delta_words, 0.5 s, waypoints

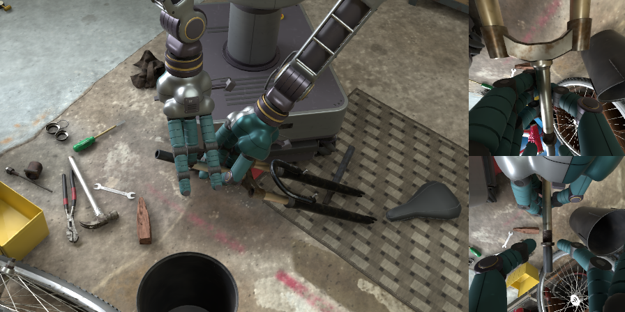R -58 982 851, 1 99 -15, 29 -15 -95, 46, tips 0 -39 232, 37 164 207, 0 36 235, -37 164 207. L 29 1100 857, -49 86 -18, 18 -10 -98, 0, tips 0 10 231, 37 -5 235, 0 -13 235, -37 -1 232. Camera 1402, 5 76 65, 100 -7 0

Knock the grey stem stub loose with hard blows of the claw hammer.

R right 7 down 41 near 8 tipaway 0 close 2t500501500i500500499m500499500r500501500 L right 1 up 4 tipright 1 open 1t500484493i500510496m500512495r500504498
